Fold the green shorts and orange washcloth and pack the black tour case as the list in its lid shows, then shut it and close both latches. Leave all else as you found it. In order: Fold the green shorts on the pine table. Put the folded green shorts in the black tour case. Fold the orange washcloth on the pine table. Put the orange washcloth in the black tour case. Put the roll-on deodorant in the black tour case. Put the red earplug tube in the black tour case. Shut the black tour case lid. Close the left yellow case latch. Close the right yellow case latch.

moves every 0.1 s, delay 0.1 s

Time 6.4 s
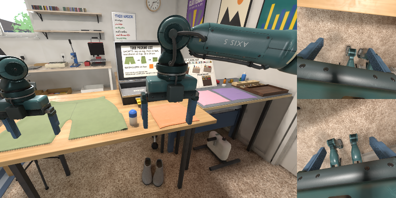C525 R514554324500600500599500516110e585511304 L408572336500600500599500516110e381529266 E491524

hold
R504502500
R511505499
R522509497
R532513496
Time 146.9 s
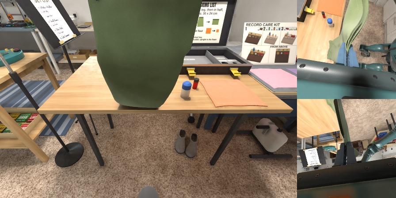C538 R528499347429571501501503400004e587517301 L471499347570571502500502400004e410515298 E500538

R500488491e499489495 L500488491498500499500
R499494496 L500495496
L500499499499500500500
R500500500
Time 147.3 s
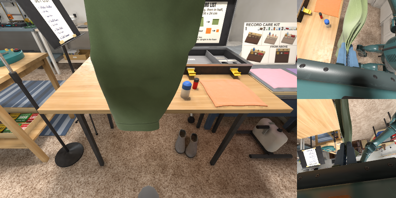C538 R527494343430571500501500400004e587511299 L471494343571570500500500400004e411511297 E500538

hold
hold
hold
hold
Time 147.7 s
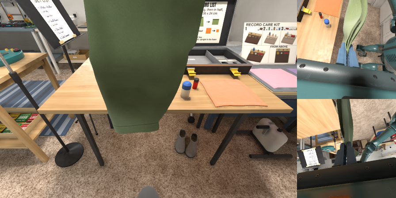C538 R527494343429571500501500400004e587511299 L471494343571571500500499400004e412511297 E500538

hold
hold
hold
hold
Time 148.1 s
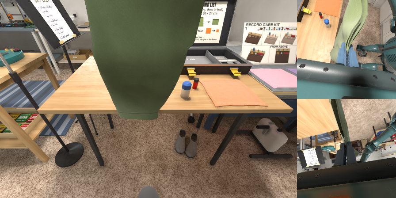C538 R527494344429571500501500400004e587511299 L471494343571571500500499400004e412511297 E500538

hold
hold
hold
hold
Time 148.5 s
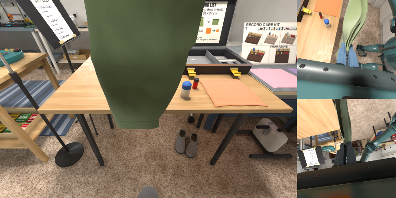C538 R527494344429571500501500400004e587511299 L471494343571571500500499400004e412511297 E500538

hold
hold
hold
hold
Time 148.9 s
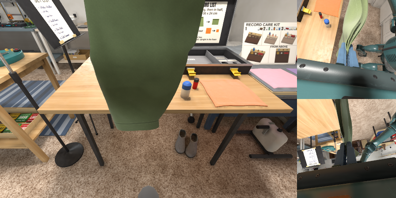C538 R527494344429571500501500400004e587511299 L471494343571571500500499400004e412511297 E500538

hold
hold
hold
hold
